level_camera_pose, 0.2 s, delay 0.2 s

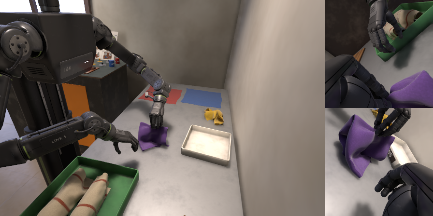R -136 511 578, 9 100 2, 89 -9 45, 46, tips 12 10 104, 18 68 105, 4 69 105, -11 69 102, -23 71 91. L -31 486 713, -5 97 -22, 20 23 95, 0, tips 12 -27 105, 17 -39 104, 5 -40 106, -11 -38 102, -23 -40 92. Base. Camera 1383, 1 48 88, 100 -3 0
R466628395509600502589491545046t500500500i500500500m500500500r500500500l500500500 L492622428495597478520523595000t500500500i500500500m500500500r500500500l500500500 B500500500

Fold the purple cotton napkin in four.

R471630398507600504571492570046 L493621431494596474520527594000t504472488i500513494m500508496l500499500
